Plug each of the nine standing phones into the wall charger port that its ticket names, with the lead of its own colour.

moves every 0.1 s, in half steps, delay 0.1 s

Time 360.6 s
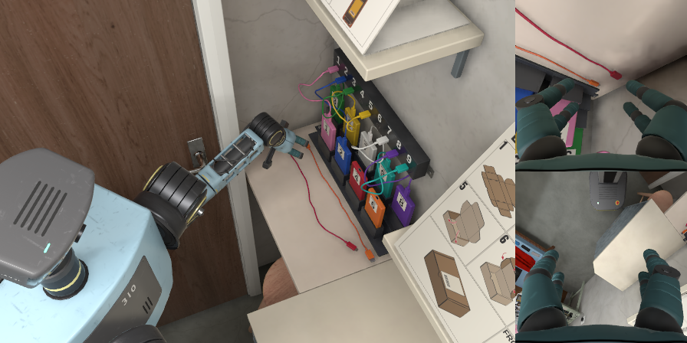C554 R468671278500600499549501587112t519434631i519566631m481566631r481434631e408639237 L503790484526585546413500549056t517533618i519461624m481464621r481536622e434754406

L495476459t501492494i500511489m500509491r500491490
Lt500492497i500508493m500508495r500492494
Lt500498498i500508496m500508497r500492497
Lt500496499i500507498m500502499r500497499
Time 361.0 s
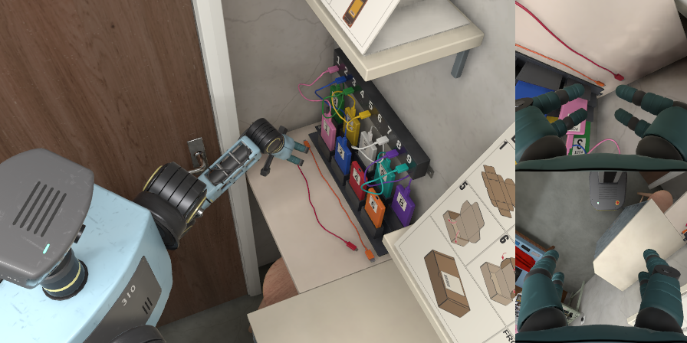C554 R468671278500600500549501587112t519434631i519566631m481566631r481434631e408639237 L503786477526585546413500549033t519523610i519474611m481475610r481525610e432755403

Li500503499m500503500r500496500
L497498498497500500500t500498499i500503498m500503498r500497498
L492498484484502501500t500498500i500503499m500503499r500497499
L486504468463506503500t500496498i500507497m500506497r500495497
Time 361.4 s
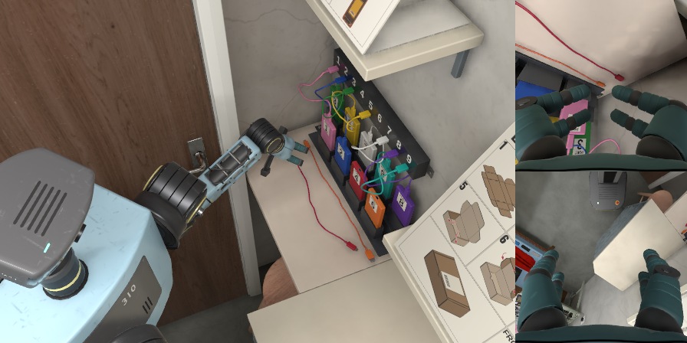C554 R468671278500600500549501587112t519434631i519566631m481566631r481434631e408639237 L503786477526585545413500549023t519519609i519480609m481480609r481520609e432755403

L486520443438512505500t500500501i500500501m500500501r500500501
L493538424415514505500t500497499i500504498m500505498r500495498
L507554404402504506500t500501501i500498501m500499501r500501501
L522560390396488511500m500499501r500501501
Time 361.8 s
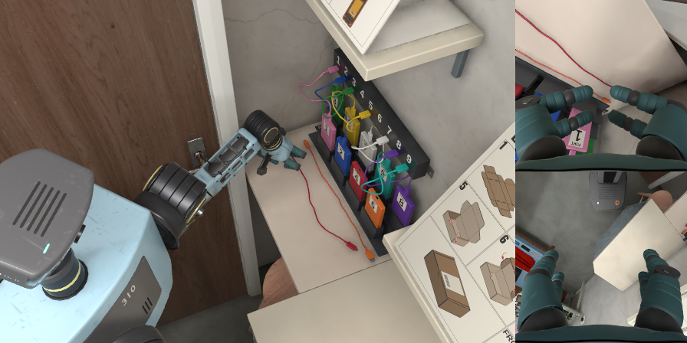C554 R468671278500600500549500587112t519434631i519566631m481566631r481434631e408639237 L501789469525595519415512551018t519517608i519483608m481483608r481517608e434754407

L542560380403468519500e579500520
L561554374416454531500i500499501e566496521
L576542373441440541500e549492521
L587530375464428550500e546496511
